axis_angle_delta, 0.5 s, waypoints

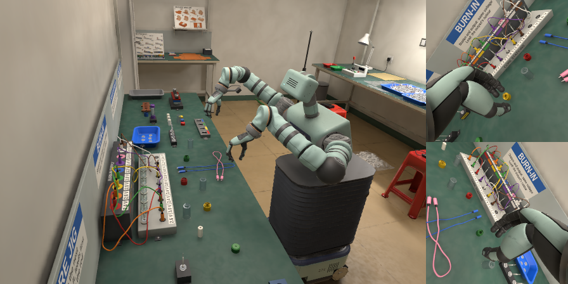R 581 -159 236, -3 -2 -100, 94 35 -3, 30, tips 12 18 104, 20 61 105, 6 60 105. L 589 192 192, 0 1 -100, -99 11 0, 21, tips 13 -22 105, 20 -56 106, 5 -56 106. Base. Camera 978 1099 747, -27 -85 -45, -96 28 5

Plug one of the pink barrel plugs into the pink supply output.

right position: 1.4 -0.3 -0.8; rotation: 0.46 0.42 -0.78 33.8; gripper: 3.0; thumb: 0.0 0.0 0.0; index: 0.0 0.0 0.0; middle: 0.0 0.0 0.0
left position: 1.1 -5.9 -4.7; rotation: 0.19 0.02 -0.98 3.3; gripper: 2.2; thumb: -0.1 0.1 0.0; index: 0.0 -0.1 0.0
base: 0.0 0.0 0.0
